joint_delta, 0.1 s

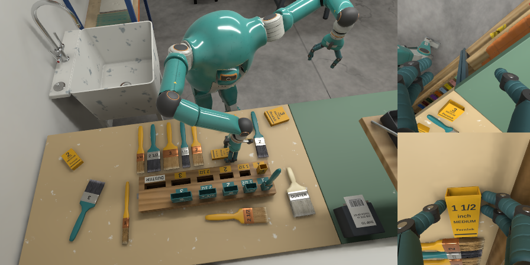R joints 126 57 -107 104 -79 77 -96, 483 -171 19, -4 -21 -98, 97 -25 1, 51, tips 0 -34 146, 12 34 147, -12 34 147. L joints 138 132 -93 133 -69 104 62, 279 427 176, -1 0 -100, 85 52 -1, 92, tips 0 55 146, 12 -54 147, -12 -54 147. Torso joints 397. Base. Camera 842 -411 1010, -46 14 -88, 37 93 -5

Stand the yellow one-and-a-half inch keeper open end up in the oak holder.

R499500500499502500498493t500504500i500495500m500496500 L500500500500500500500501t500500500i500500500m500500500 B500500500
